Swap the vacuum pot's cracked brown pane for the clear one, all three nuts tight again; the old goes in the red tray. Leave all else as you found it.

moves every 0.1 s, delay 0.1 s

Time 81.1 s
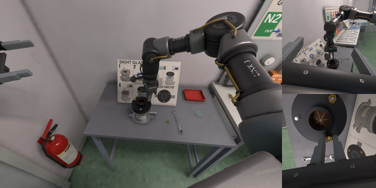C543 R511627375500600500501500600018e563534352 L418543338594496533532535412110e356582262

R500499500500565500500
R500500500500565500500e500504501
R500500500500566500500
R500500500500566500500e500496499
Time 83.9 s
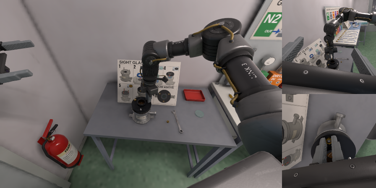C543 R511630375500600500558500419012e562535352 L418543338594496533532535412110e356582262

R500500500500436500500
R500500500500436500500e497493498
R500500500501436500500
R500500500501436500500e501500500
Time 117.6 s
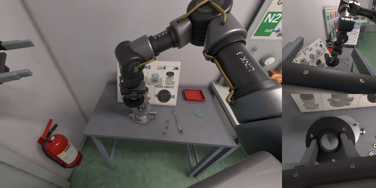C543 R481616364493592538598500519051e540522346 L418543338594496533532535412110e357582262

R449535481499473500500e468528501
R458547484500473501500e476537505
R466554487501473502500e484542507
R476559490501475502500e491546508
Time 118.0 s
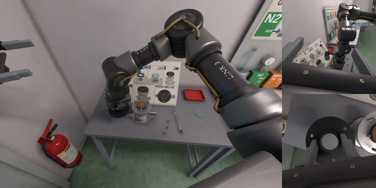C543 R465635358480592533585500552051e529535347 L418543338594496533532535412110e356582262

R483560492502477502500e495547507
R491553496502483502500
R496543498502488502500
R500530500501493501500
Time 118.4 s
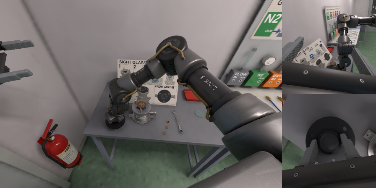C543 R461654356471591529572500570051e528551349 L418543338594496533532535412110e357582262

R501520499
R501509500
R501504499500500500512
R500500500
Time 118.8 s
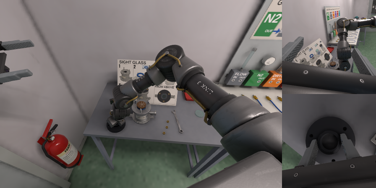C543 R461658357471591529571500571051e528556350 L418543338594496533532535412110e357582262

hold
hold
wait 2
R501490500
R502478500500502500500
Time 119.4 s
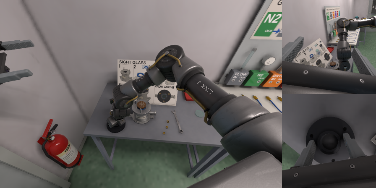C543 R461657357471591529571500571063e529555350 L418543338594496533532535412110e357582262

R505464502500508500500
R509454503499514499500e499463496
R518448506498521498500e503456495
R528445510498526498503e510455495
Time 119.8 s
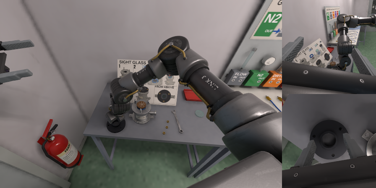C543 R464643357475591532579500561063e530542349 L418543338594496533532535412110e356582262

R538449515499530499500e517460496
R546454518500531499500e519463495
R553462520501531499500
R556470521502530500500
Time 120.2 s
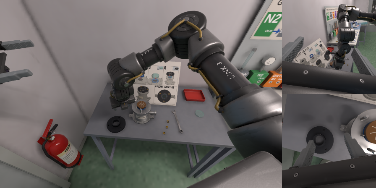C543 R479624363489592538596500526066e538527347 L418543338594496533532535412110e356582262

R556485521503526500500
R550500519503521500500
R533517512502513499500
R515528506501506499500
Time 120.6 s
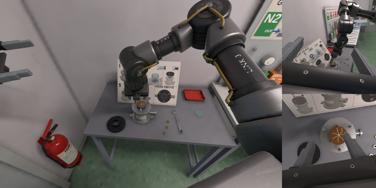C543 R499620371502590543600501494066e548526349 L418543338594496533532535412110e356582262

R502531501e491520505
R499527500
R500520499
R501514499
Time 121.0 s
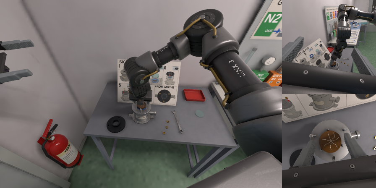C543 R501632371504590543600500491066e546534351 L418543338594496533532535412110e357582262

R501508500
R500503500500500500486
hold
hold
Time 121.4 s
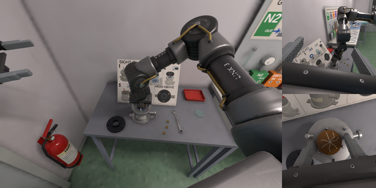C543 R501634371504590543600500491062e545535351 L418543338594496533532535412110e356582262

hold
hold
hold
R500492500
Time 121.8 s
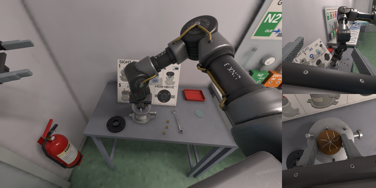C543 R501634371504590543600500491055e546535351 L418543338594496533532535412110e356582262

R500483500
R500477499
R502475500
R506475502
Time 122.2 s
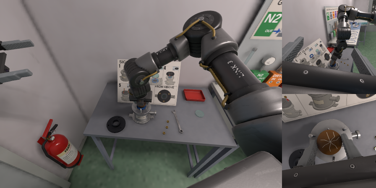C543 R501627371504590543600500491055e547530350 L418543338594496533532535412110e357582262

R513475506500501500500
R530480513500502500500e533484497
R545485521e548489498
R557491526500502500500e559495497
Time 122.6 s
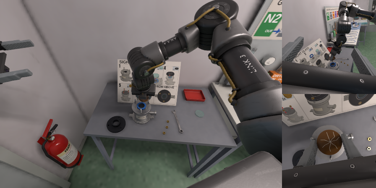C543 R509618375505590543599500490055e560524349 L418543338594496533532535412110e357582262

R562497528500503500500
R562502528500503500500
R561504528500503500500
R560506527500503500500
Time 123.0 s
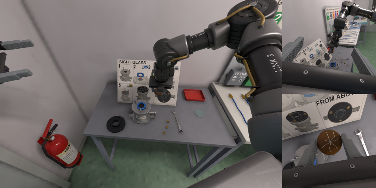C543 R532618385506590543599500486055e583527346 L418543338594496533532535412110e356582262

R560508527500504500500e551521489
R561511527500504500500
R561513528501504500500
R560514528501503500500e539526486
